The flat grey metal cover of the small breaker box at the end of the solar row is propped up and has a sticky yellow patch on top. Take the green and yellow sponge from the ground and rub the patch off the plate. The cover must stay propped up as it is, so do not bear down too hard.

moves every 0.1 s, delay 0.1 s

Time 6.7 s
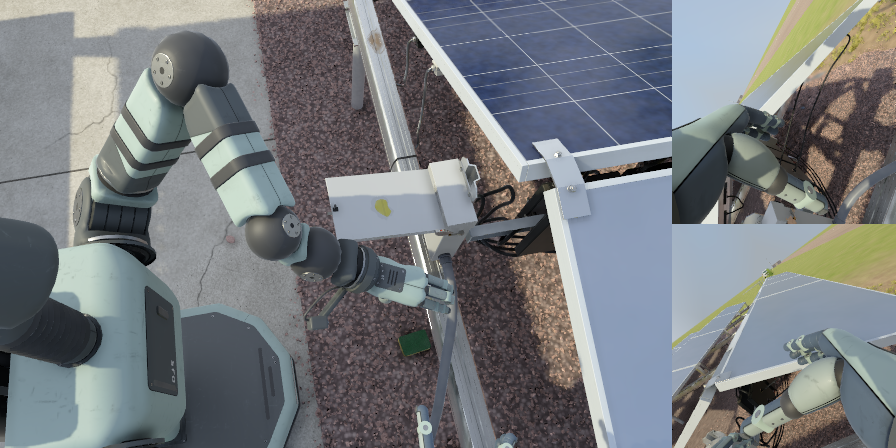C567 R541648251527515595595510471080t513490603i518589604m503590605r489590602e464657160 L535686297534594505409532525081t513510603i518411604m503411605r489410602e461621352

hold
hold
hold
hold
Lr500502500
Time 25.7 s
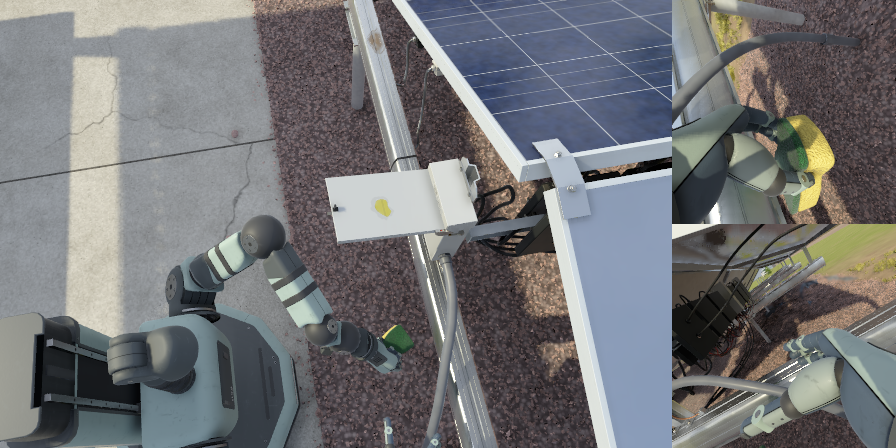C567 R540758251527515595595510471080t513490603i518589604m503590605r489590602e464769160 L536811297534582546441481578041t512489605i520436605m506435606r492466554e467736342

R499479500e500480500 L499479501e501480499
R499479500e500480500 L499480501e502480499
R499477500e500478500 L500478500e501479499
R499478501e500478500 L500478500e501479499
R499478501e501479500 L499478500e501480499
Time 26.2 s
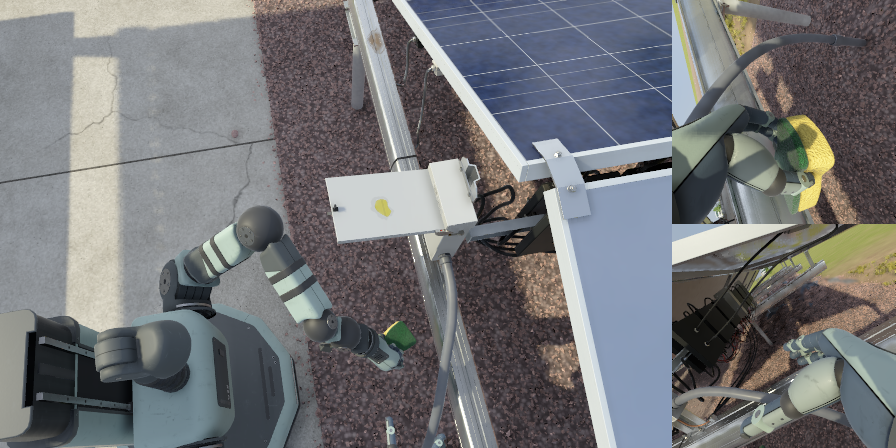C567 R540747251527515595595510471080t513490603i518589604m503590605r489590602e464758160 L536800297534582546441481578041t512489605i520436605m506435606r492466554e467725342

R499479501e501480500 L499479501e501480500
R499478500e500479500 L499479501e501480500
R499477500e500478500 L499477501e501479499
R499477501e500478500 L499477500e501479499
R499478501e501479500 L500477500e501479499
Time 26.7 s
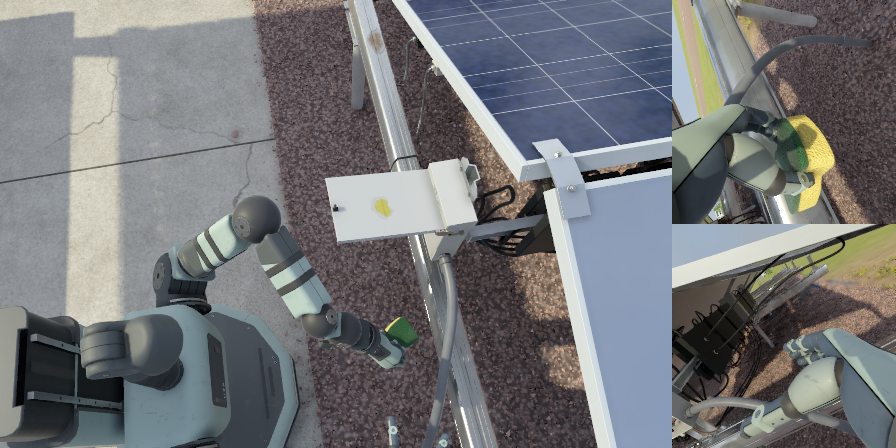C567 R540737251527515595595510471080t513490603i518589604m503590605r489590602e464747160 L536790297534582546441481578041t512489605i520436605m506435606r492466554e467714342

R499477501e501478500 L500477500e501479499
R499477500e500478500 L499477501e501479499
R499478501e500478500 L499479501e501480499
R499479501e500480500 L499480501e502481499
R499478501e501479500 L499478500e501480499
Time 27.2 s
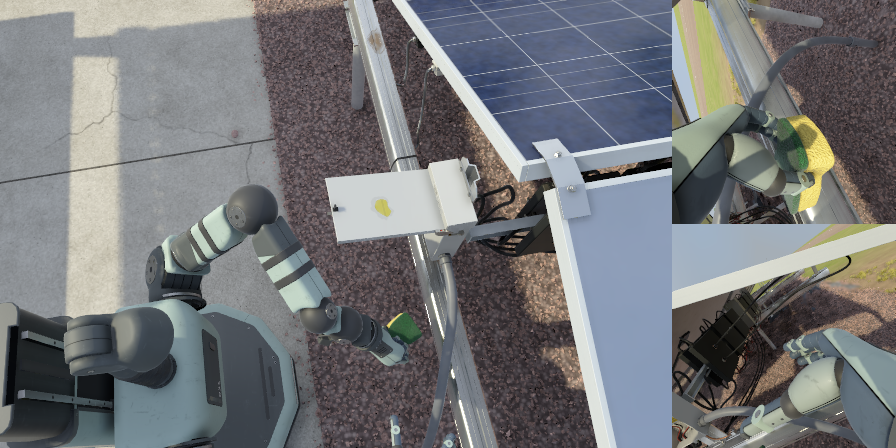C567 R540724251527515595595510471080t513490603i518589604m503590605r489590602e464735160 L536778297534582546441481578041t512489605i520436605m506435606r492466554e467703342

R499479500e500479500 L499478500e501480499
R499478500e500479500 L499478500e501480499
R499477501e501479500 L499478501e501480499
R499477501e501479500 L499478501e501479499
R499478501e501479500 L499478501e501479499
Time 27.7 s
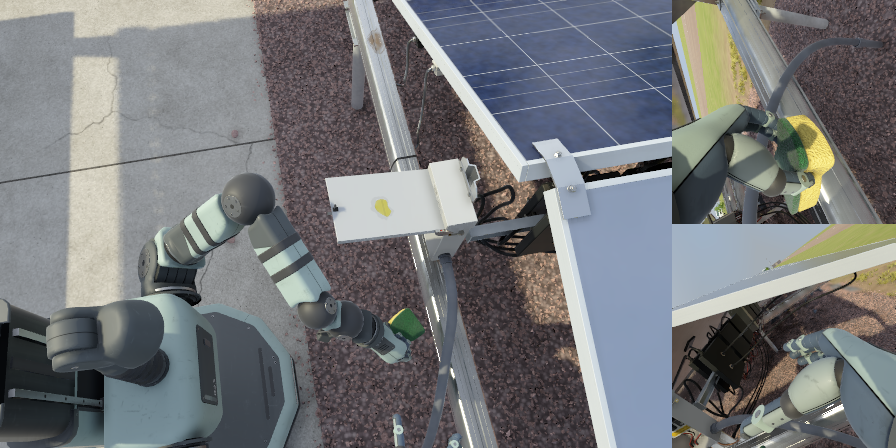C567 R540713251527515595595510471080t513490603i518589604m503590605r489590602e464725160 L536767297534582546441481578041t512489605i520436605m506435606r492466554e467692342

R499478500e500478500 L499478500e501479499
R499479501e500479500 L499479500e502480499
R499477501e500478500 L499478501e501480499
R499478501e501479500 L499478501e501480499
R499478501e500479500 L499478501e501480499
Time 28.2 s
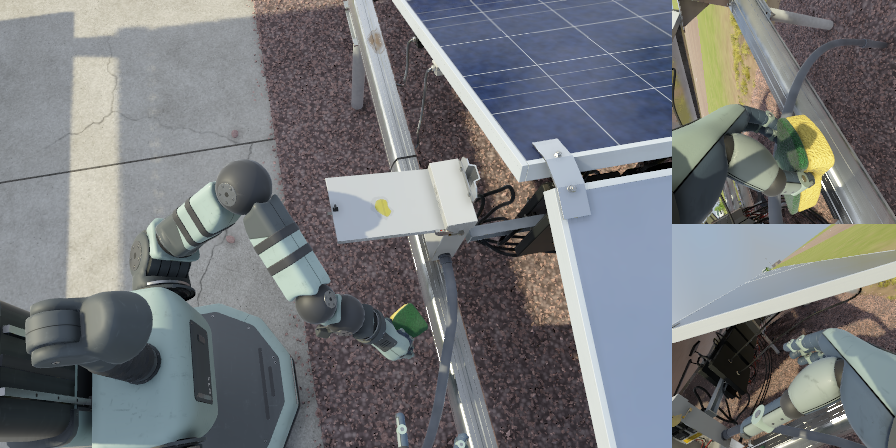C567 R541702251527515595595510471080t513490603i518589604m503590605r489590602e464713160 L536756297534582546441481578041t512489605i520436605m506435606r492466554e467681342

R499479500e500480500 L499479500e502480499
R499479500e500479500 L500479500e502480499
R499481501e500480500 L499480501e503480499
R499483501e500481499 L499483501e504481499
R499486501e500485499 L499487501e503485499
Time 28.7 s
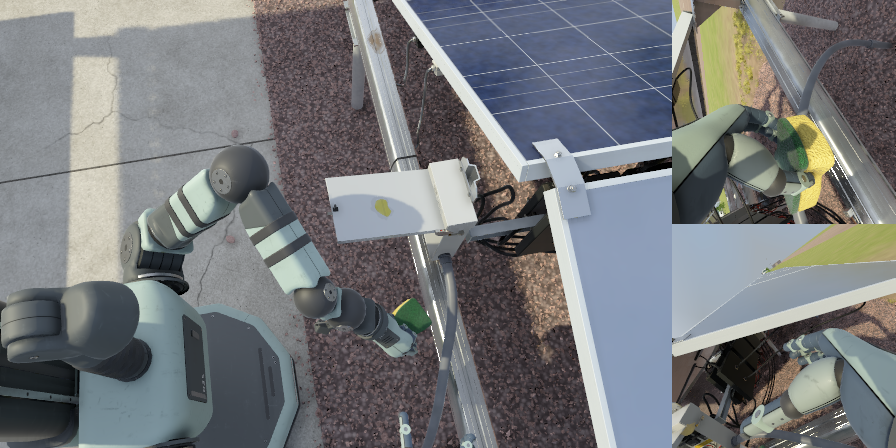C567 R541692251527515595595510471080t513490603i518589604m503590605r489590602e464703160 L536745297534582546441481578041t512489605i520436605m506435606r492466554e467670342

R499490501e500490500 L499490500e502491499
R499494501 L499494501e501496499
L499496501
hold
hold
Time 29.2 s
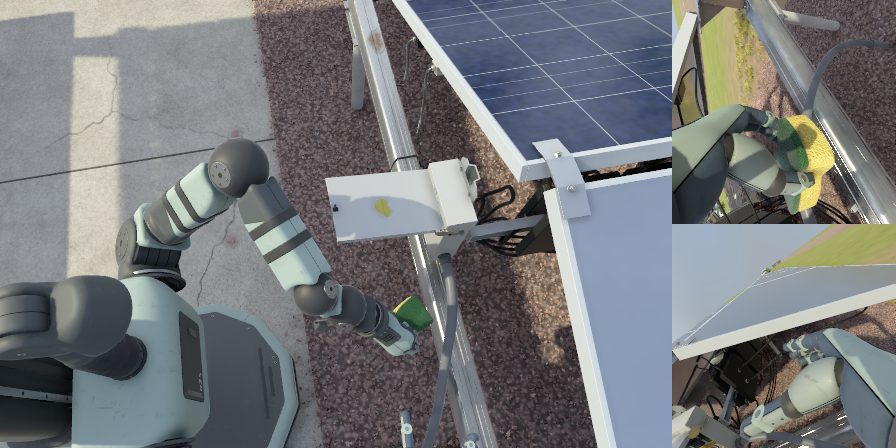C567 R541689251527515595595510471080t513490603i518589604m503590605r489590602e464698160 L536742297534582546441481578041t512489605i520436605m506435606r492466554e468665342

R498497501
R498494501e501496500 L499494501e501496499
R499487501e501489500 L499487501e501489499
R499480500e500481500 L499479500e501482499
R499473501e500476501 L499474500e500478499
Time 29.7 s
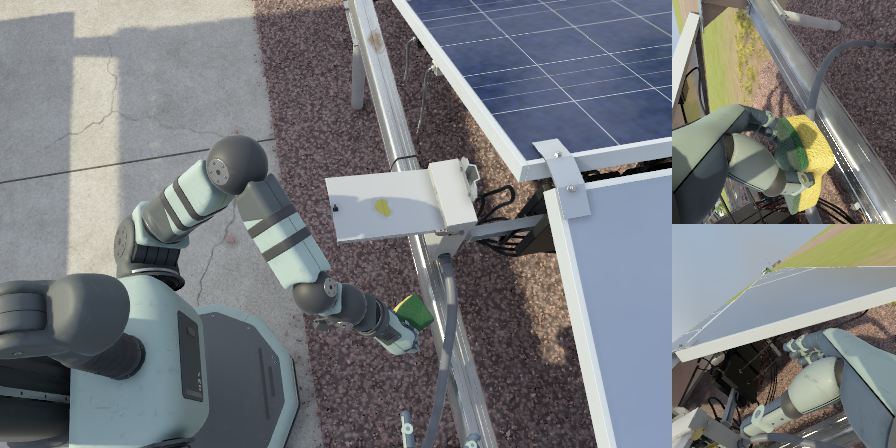C567 R541685251527515595595510471080t513490603i518589604m503590605r489590602e464696160 L536739297534582546441481578041t513489605i520436605m506435606r492466554e468663342

R498472501e501475501 L499472501e499477499
R499474501e501477501 L499474501e499477499
R499476500e500478500 L499477501e501479499
R499477500e500478500 L499477500e501479499
R498478501e500479500 L499478500e502480499
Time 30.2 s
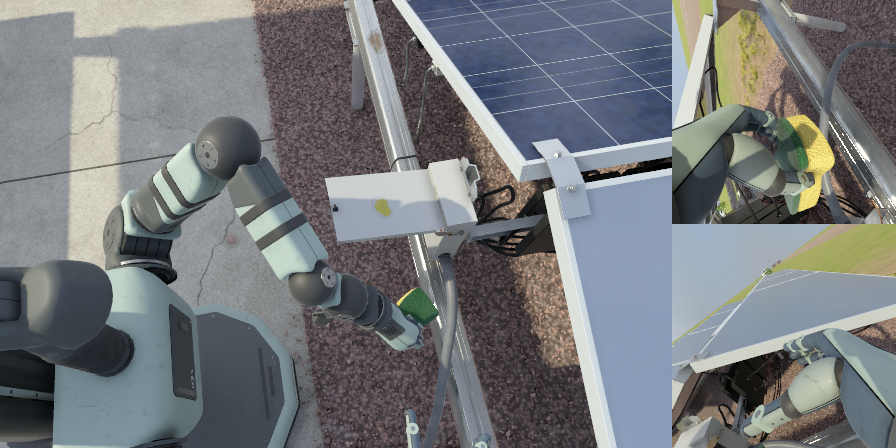C567 R541672251527515595595510471080t513490603i518589604m503590605r489590602e464683160 L536726297534582546441481578041t513489605i520436605m506435606r492466554e467651342

R499479501e501479500 L499479501e502480499
R499478501e501479500 L499479501e502480499
R499479501e500479500 L499479501e502480499
R498483501e500481499 L499483501e503481499
R498490501e500489499 L499491501e504489498
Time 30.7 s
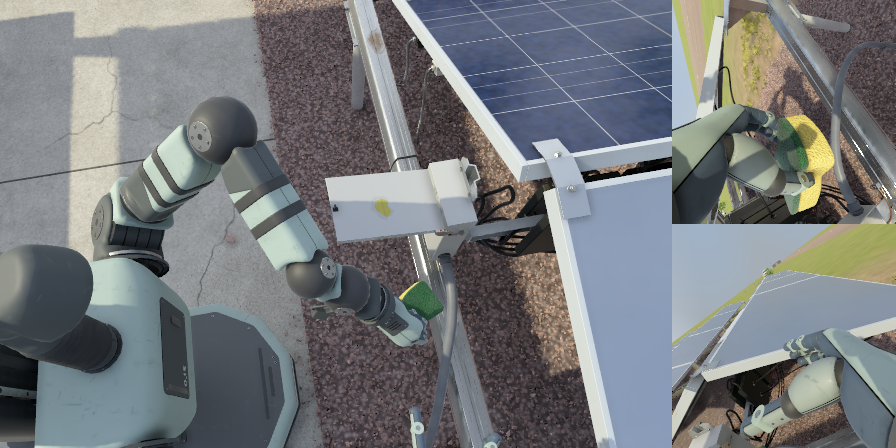C567 R541662251527515595595510471080t513490603i518589604m503590605r489590602e464672160 L536715297534582546441481578041t513489605i520436605m506435606r492466554e467639342

hold
hold
hold
hold
L497488505499499500500
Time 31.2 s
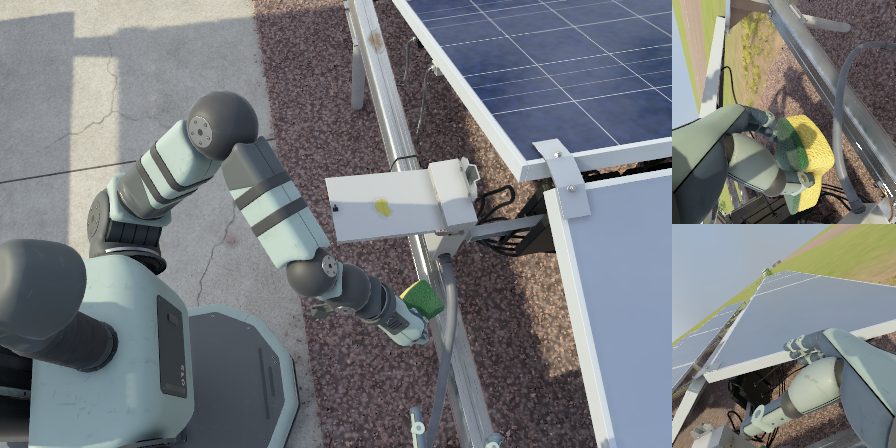C567 R541660251527515595595510471080t513490603i518589604m503590605r489590602e464670160 L536714297534582546441481578041t513489605i520436605m506435606r492466554e468637342

L497478511498498500500
L496466518496498501500
L495459524494498501500
R499499501 L494455529493497501500
L493457532493497502500
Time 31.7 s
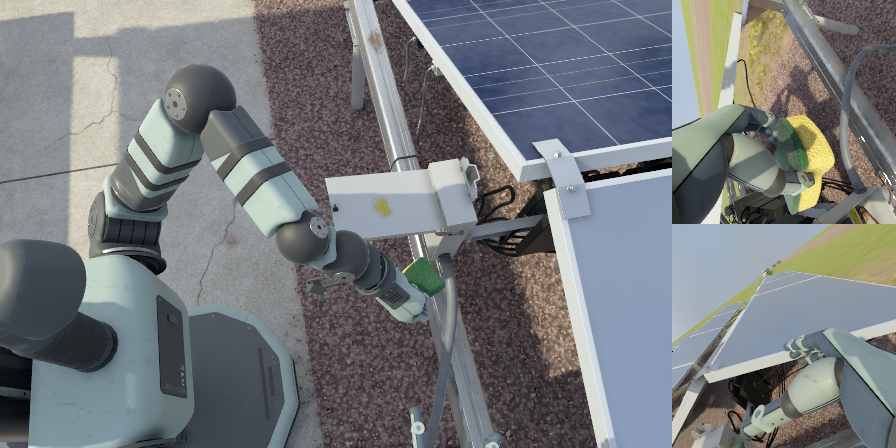C567 R540660251527515595595510471080t513490603i518589604m503590605r489590602e464670160 L535702303532585542439484578041t513489605i520436605m506435606r492466554e461632350

L491464537493497503500e477500533
L489472543492497503500
L487486547492497504500
L486499548493497505500
L487510541495497505500
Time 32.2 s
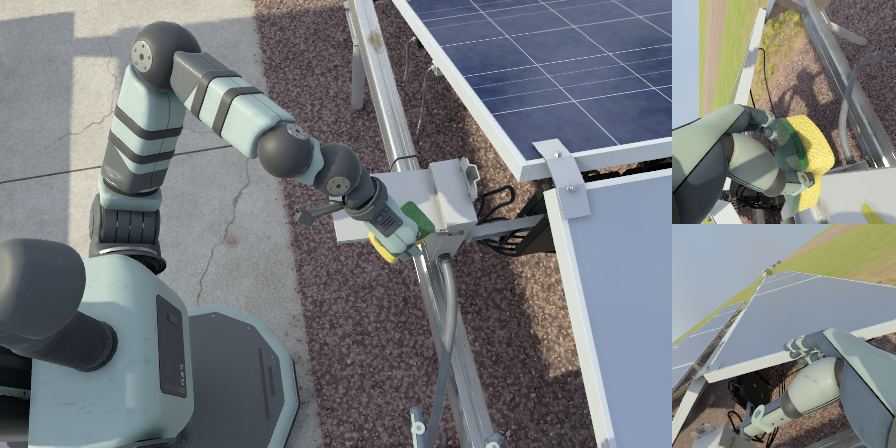C567 R541660251527515595595510471080t513490603i518589604m503590605r489590602e464670160 L529686325525592531435492576041t513489605i520436605m506435606r492466554e448633368

L489515532496498505500
L491515522497499504500
L493512515499499503500
L495507508
hold
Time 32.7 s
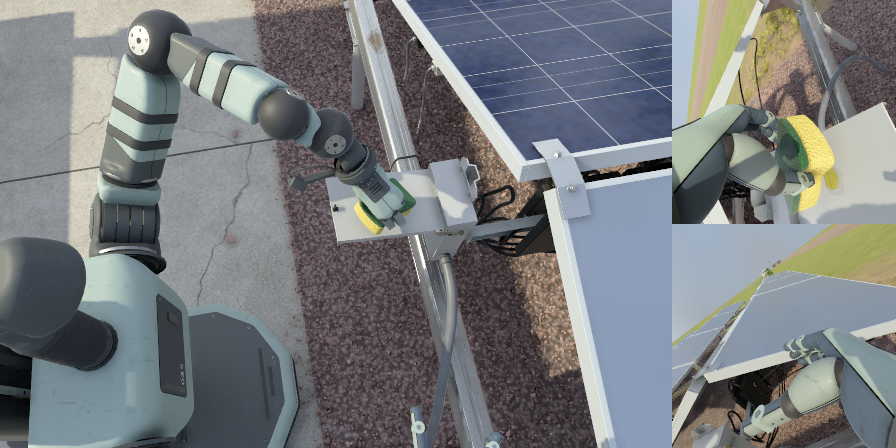C567 R541660251527515595595510471080t513490603i518589604m503590605r489590602e464670160 L524693339517595526433492574041t513489605i520436605m506435606r492466554e442639379

hold
hold
L497502501499500500500
L494506501
L491511502
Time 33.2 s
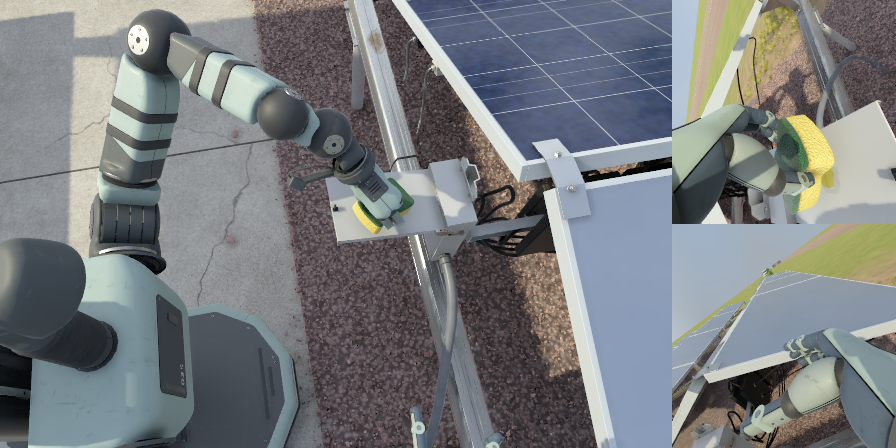C567 R541660251527515595595510471080t513490603i518589604m503590605r489590602e464670160 L524694339517595526433492574041t513489605i520436605m506435606r492466554e441639380

L490513502
L492513501
L494511500
L496508500
L498506500
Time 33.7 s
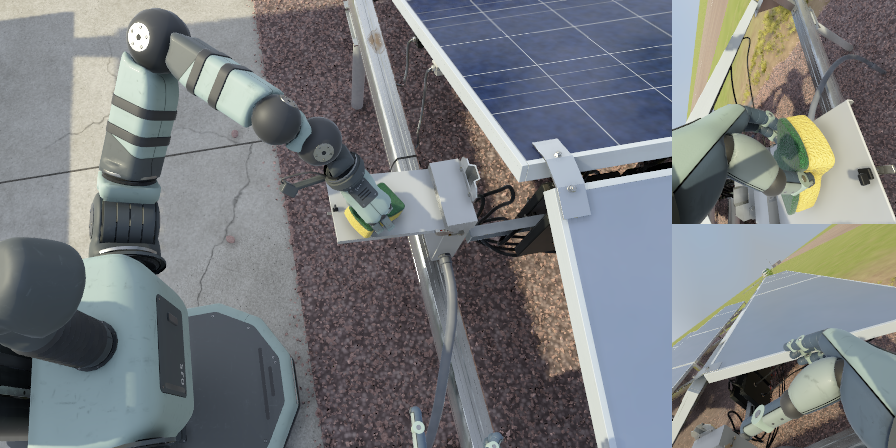C567 R541660251527515595595510471080t513490603i518589604m503590605r489590602e464670160 L520700339517595526433492574041t513489605i520436605m506435606r492466554e440642383

hold
L499501500
hold
hold
hold
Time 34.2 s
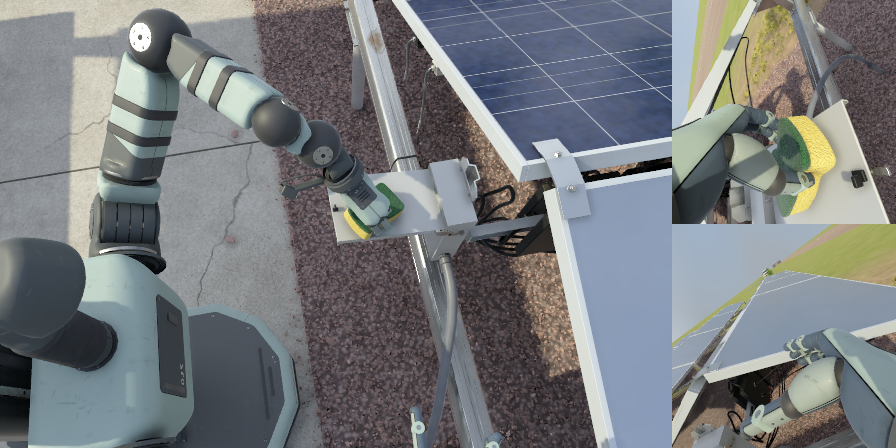C567 R541660251527515595595510471080t513490603i518589604m503590605r489590602e464670160 L520702339517595526433492574041t512489605i520436605m506435606r492466554e440643383

hold
hold
L498500501
hold
hold
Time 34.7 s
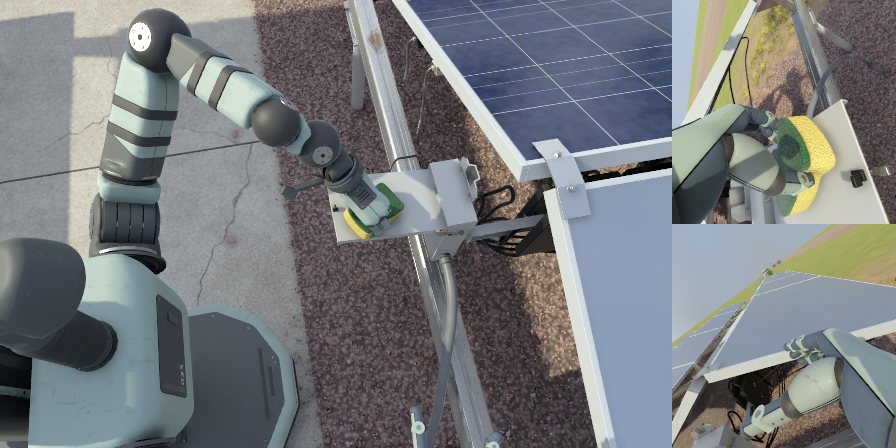C567 R541660251527515595595510471080t513490603i518589604m503590605r489590602e464670160 L520702339517595525433492574041t512489605i520436605m506435606r492466554e440643383

hold
hold
hold
hold
L505500495e509502497
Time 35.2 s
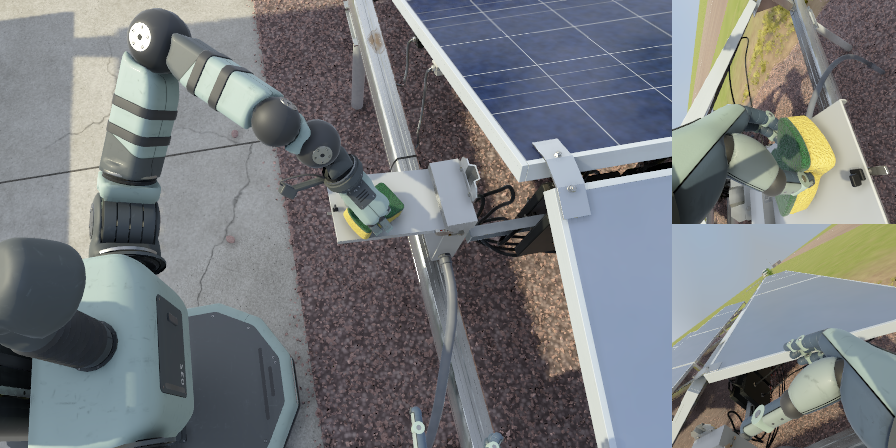C567 R541660251527515595595510471080t513490603i518589604m503590605r489590602e464670160 L520702339517595525433492574041t512489605i520436605m506435606r492466554e440643383

L509501492e514501494
L504501499
L495499509
L490499516
L490499515
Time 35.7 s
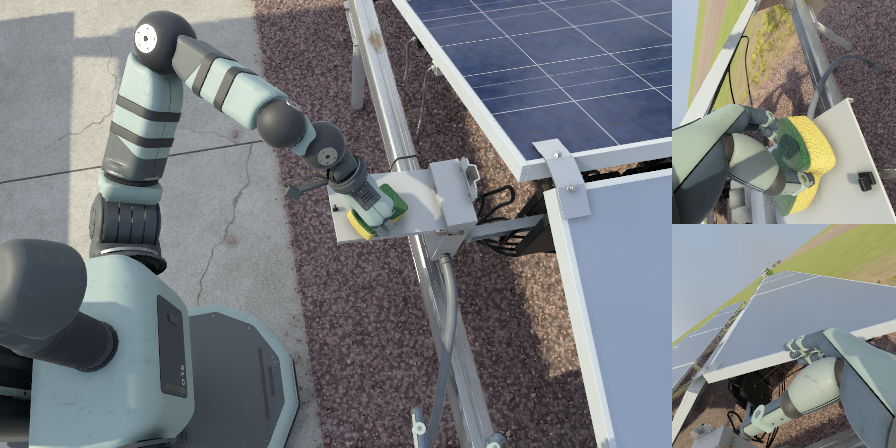C567 R541660251527515595595511471080t513490603i518589604m503590605r489590602e464670160 L522702339517595526433492574041t512489605i520436605m506435606r492466554e442643383

L496499503
L502500490
L507500482
L507500483
L499499494
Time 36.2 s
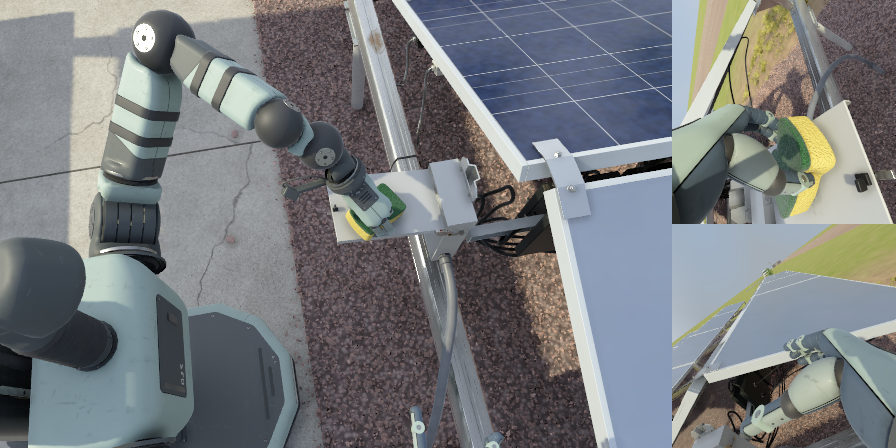C567 R541660251527515595595510471080t513490603i518589604m503590605r489590602e464670160 L521702338517595526433492574041t513489605i520436605m506435606r492466554e441643383

L490499507
L489498516
L494499516
L499500504
L502500491
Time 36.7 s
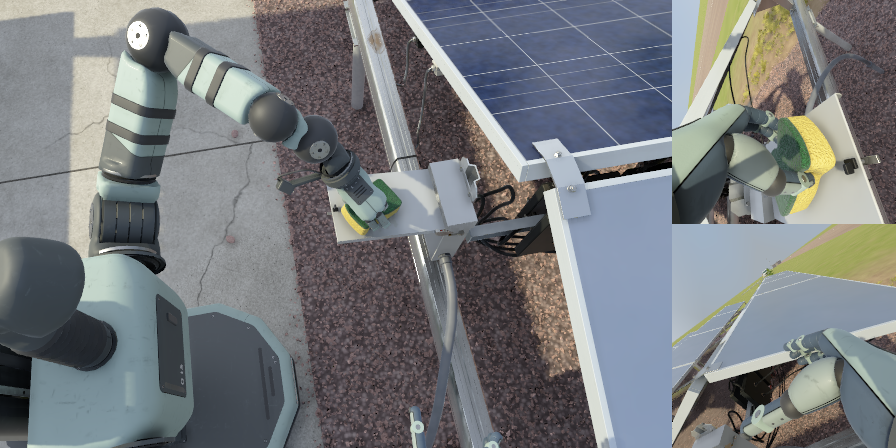C567 R540660251527515595595510471080t513490603i518589604m503590605r489590602e464670160 L519702341517595525433492574041t512489605i520436605m506435606r492466554e439644385

L507501484
L511501486
L504500499
L494499512
L489499520
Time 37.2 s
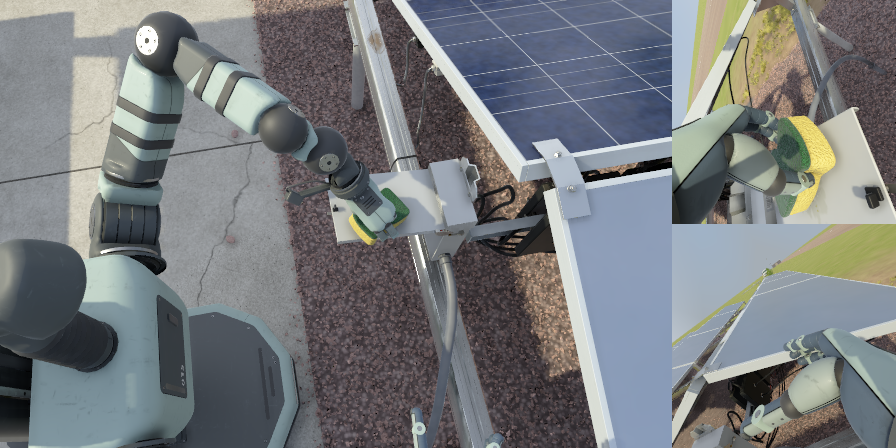C567 R541660251527515595595511471080t513490603i518589604m503590605r489590602e464670160 L522702337517595526433492574041t512489605i520436605m506435606r492466554e443642382

L491499519
L498500505
L505500490
L510500481
L510501482
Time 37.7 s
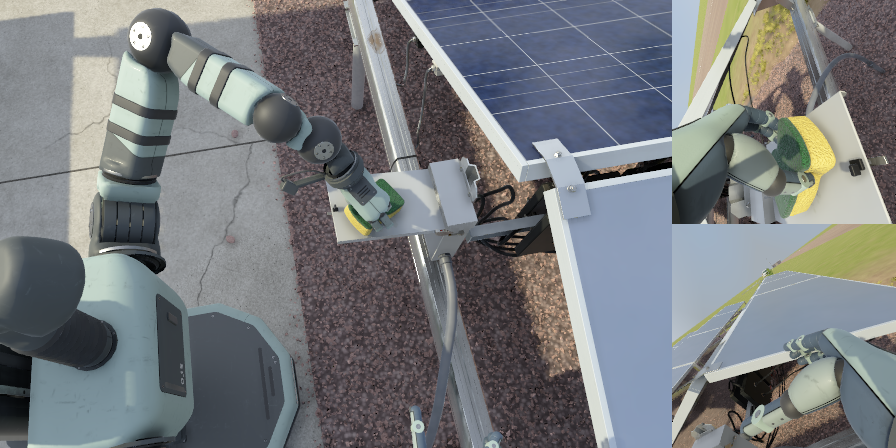C567 R541660251527515595595510471080t513490603i518589604m503590605r489590602e464670160 L521702340517595525433492574041t513489605i520436605m506435606r492466554e440643384

L500500494
L488498508
L486498518e487509514
L492499518
L497500503
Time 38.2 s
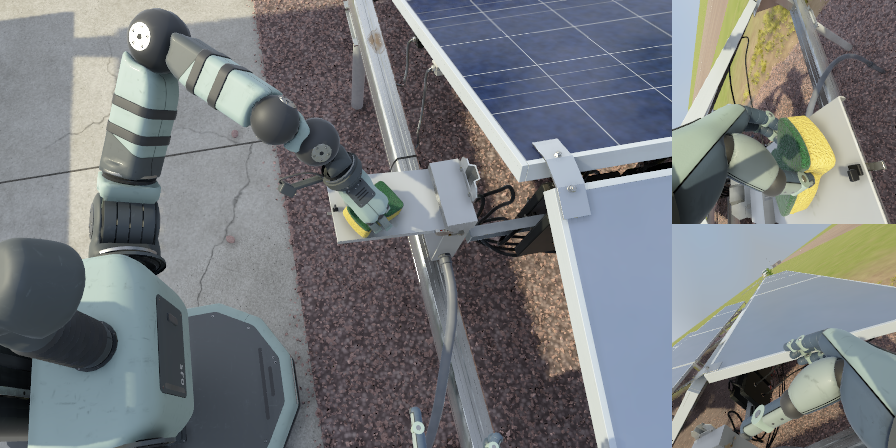C567 R540660251527515595595510471080t513490603i518589604m503590605r489590602e464670160 L520702340517595526433492574041t512489605i520436605m506435606r492466554e439643384

L500499487
L507500484
L515502490
L517502494
L512502495
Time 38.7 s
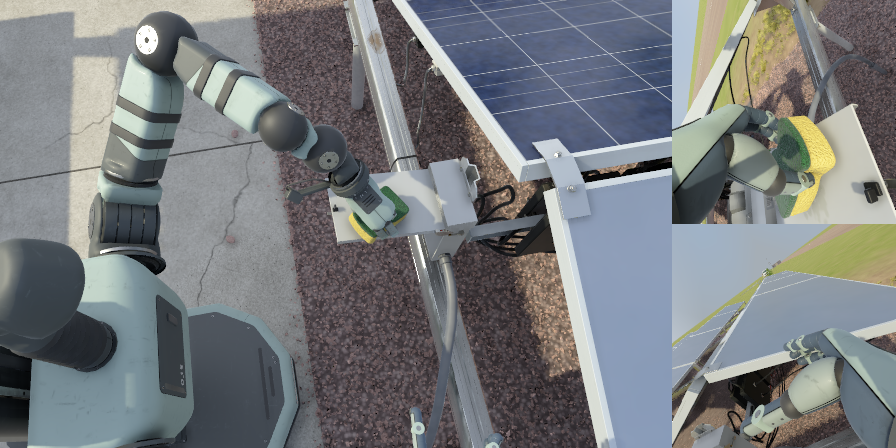C567 R541660251527515595595510471080t513490603i518589604m503590605r489590602e464670160 L523702337517595526433492574041t513489605i520436605m506435606r492466554e443643382

L502500501
L493499508
L488498514
L486498515
L487498514
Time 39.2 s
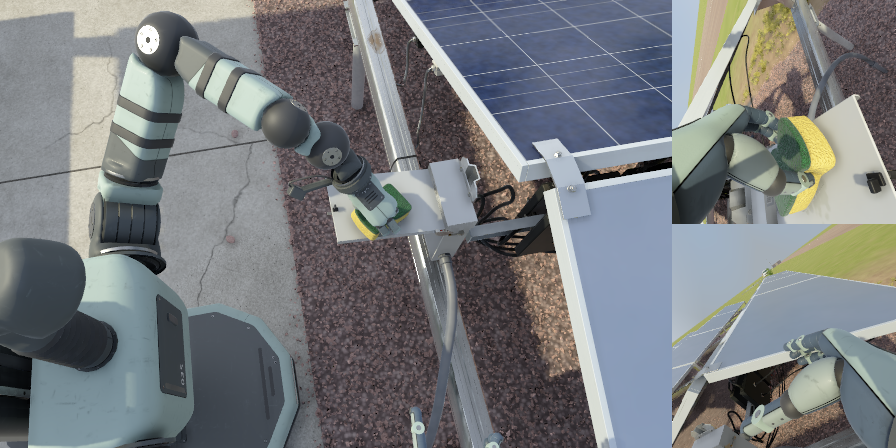C567 R540660251527515595595510471080t513490603i518589604m503590605r489590602e464670160 L523702340517595526433492574041t512489605i520436605m506435606r492466554e443643382

L489498512
L492499509
L494499505
L497499499
L499499494
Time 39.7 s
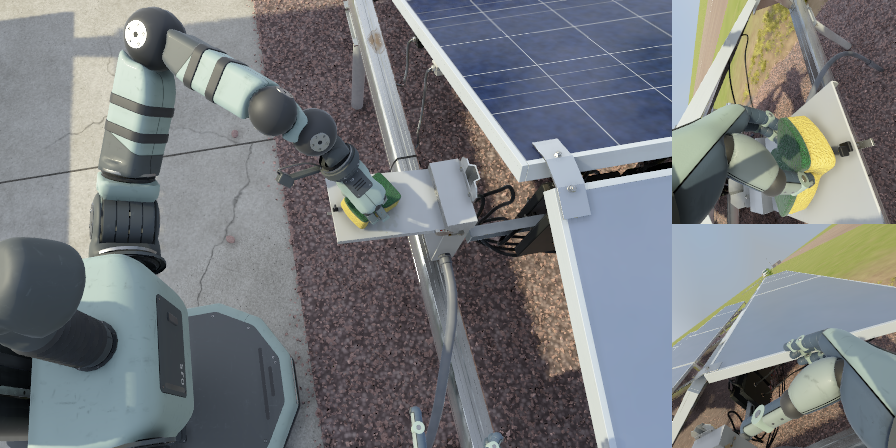C567 R541660251527515595595510471080t513490603i518589604m503590605r489590602e464670160 L518702344517595525433492574041t512489605i520436605m506435606r492466554e437645386

L499499487
L497499483
L496499482
L497499482
L501499484
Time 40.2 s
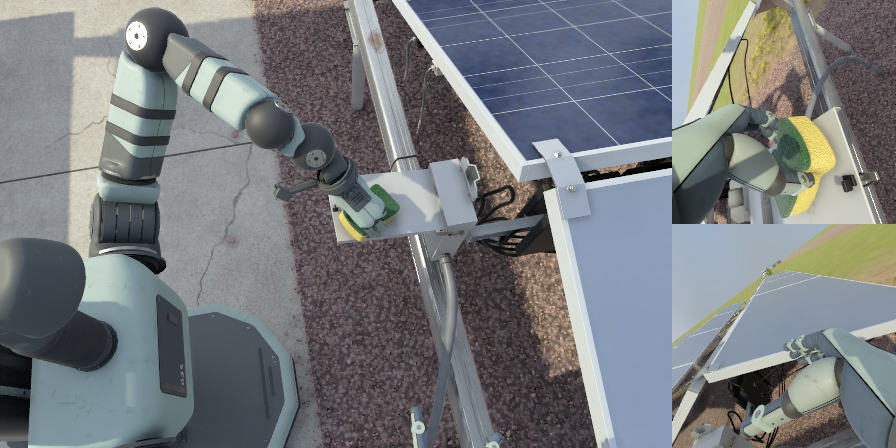C567 R541660251527515595595510471080t513490603i518589604m503590605r489590602e464670160 L518702337517595526433492574041t512489605i520436605m506435606r492466554e439642384

L505500486
L506500490
L504499494
L503492498e505500497
L504483500
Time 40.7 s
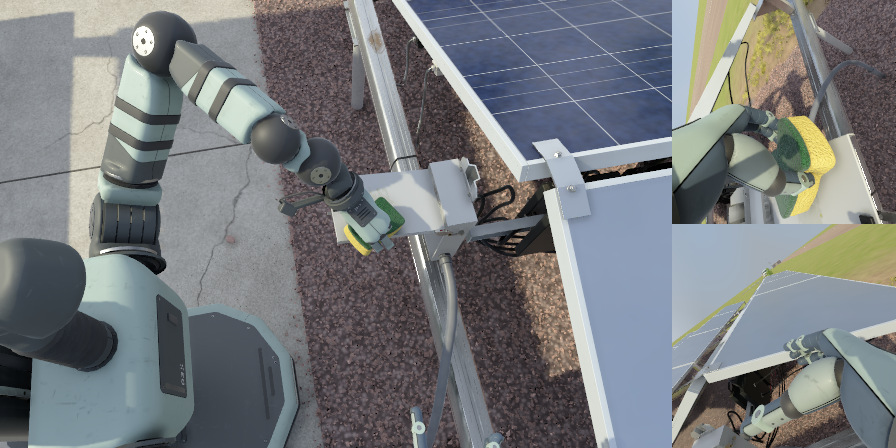C567 R541660251527515595595510471080t513490603i518589604m503590605r489590602e464670160 L520701331517595526433492574041t513489605i520436605m506435606r492466554e443640379

L510473499501501498500
L516466495503502496500
L520468484505502495500
L520477471506502494500
L516493461506503494500
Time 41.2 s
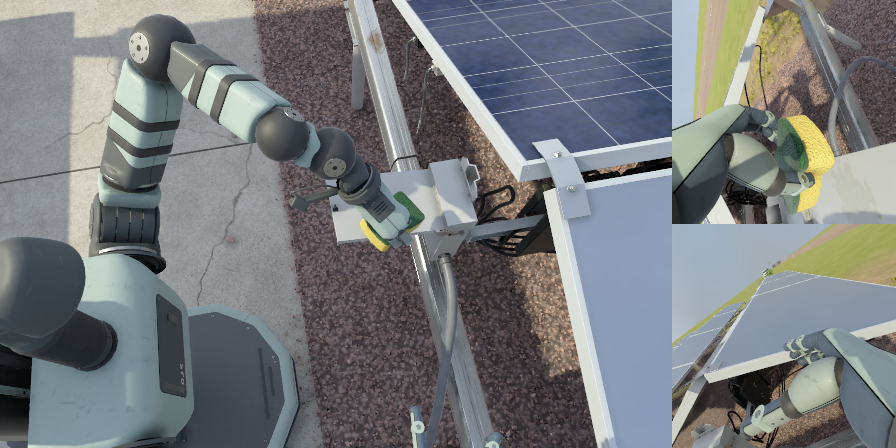C567 R540660251527515595595510471080t513490603i518589604m503590605r489590602e464670160 L528687327522593530435492575041t513489605i520436605m506435606r492466554e445635373

L512508457507503495500
L509522460507503496500
L507531464507503497500e527503470
L504538469507503498500
L503540473506503498500
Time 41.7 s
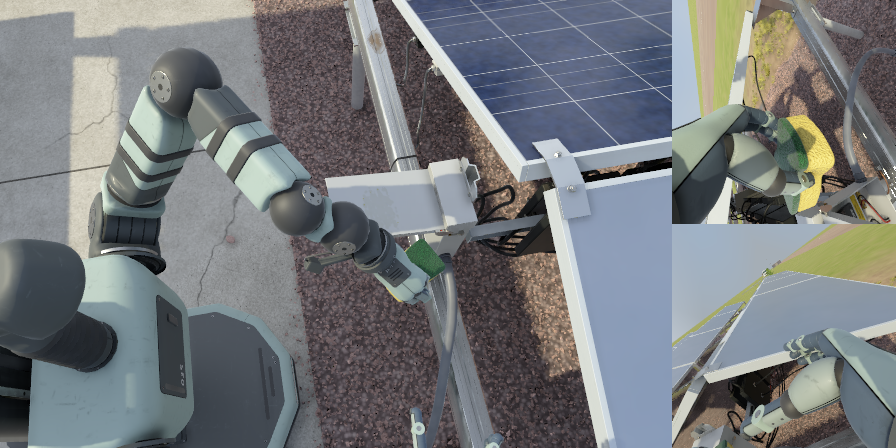C567 R541660251527515595595510471080t513490603i518589604m503590605r489590602e464670160 L534696307531587540438486577041t513489605i520436605m506435606r492466554e456631355

L502537479505502498500
L502532484504502499500
L501524488
L500517492501501499500
L499509496
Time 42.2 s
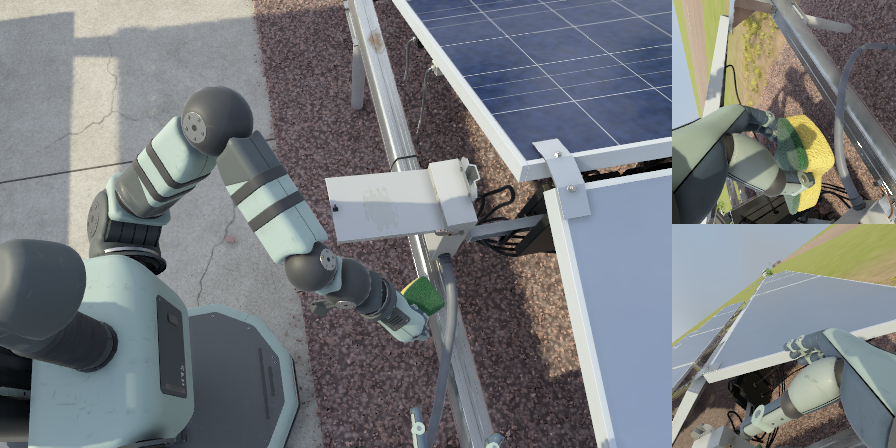C567 R541660251527515595595510471080t513490603i518589604m503590605r489590602e464670160 L536712297534583545440482578041t513489605i520436605m506435606r492466554e466635343

L499503499
L499499501500500500500
hold
L499497502
L498489506
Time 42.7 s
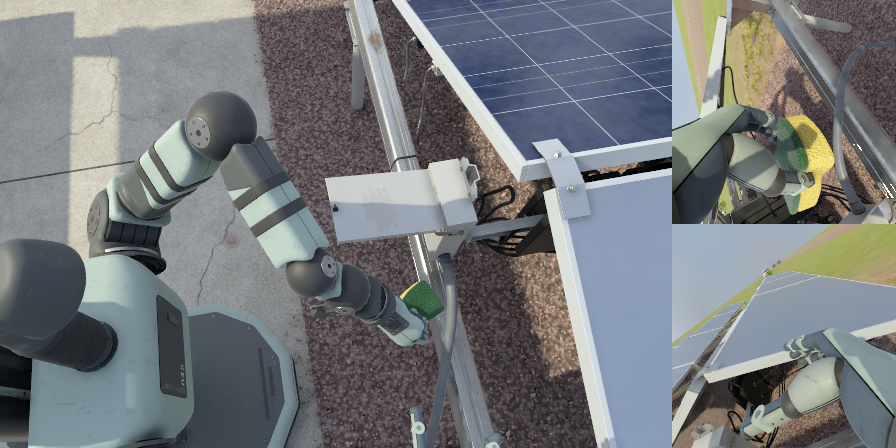C567 R541660251527515595595510471080t513490603i518589604m503590605r489590602e464670160 L536714297534582545441481578041t513489605i520436605m506435606r492466554e468636342

L497479512498499501500
L496465520496498501500
L495455527494497502500e478491528
L494452531493497502500e476493532
L493456535493497502500
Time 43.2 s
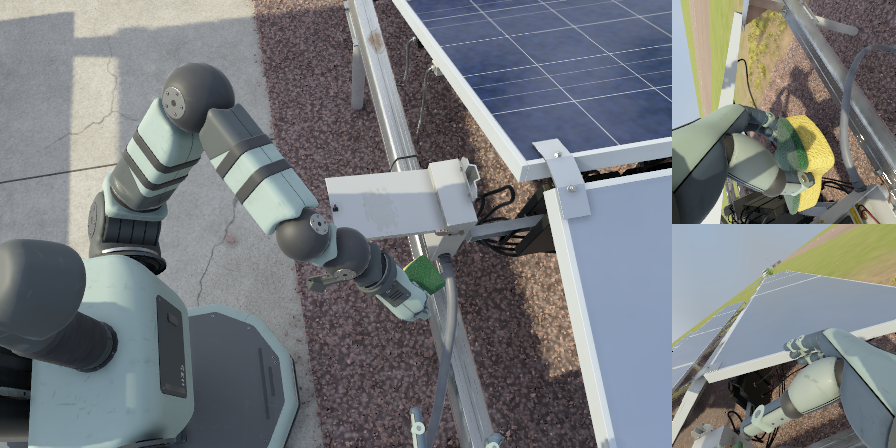C567 R541660251527515595595510471080t513490603i518589604m503590605r489590602e464670160 L535701304532585542439484578041t513489605i520436605m506435606r492466554e460632350

L491464541492497503500
L488474547492497504500
L485492551493497505500
L483507551494497505500
L480519543495497506500
